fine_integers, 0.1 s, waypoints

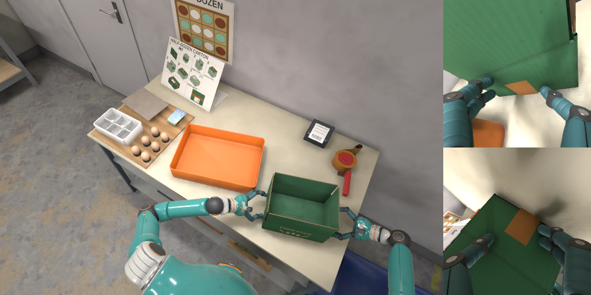R 553 -304 63, 13 85 -51, -79 -23 -58, 74, tips 0 -47 145, 12 42 146, -12 44 146. L 491 -6 61, 54 -71 -45, -78 -23 -58, 75, tips 0 47 144, 12 -46 146, -12 -44 147. Base. Camera 44 -26 1117, 51 24 -83, 42 -91 -1
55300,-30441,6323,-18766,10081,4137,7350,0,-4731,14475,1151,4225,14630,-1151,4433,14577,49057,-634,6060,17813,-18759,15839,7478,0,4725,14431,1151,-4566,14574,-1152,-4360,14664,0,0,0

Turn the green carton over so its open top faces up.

54883,-29034,5651,-18797,9708,4387,5883,0,-4291,14533,1151,4245,14627,-1151,4274,14618,49217,-1642,5673,17671,-18453,16093,5763,0,4323,14518,1151,-4143,14695,-1151,-4160,14664,28,28,2
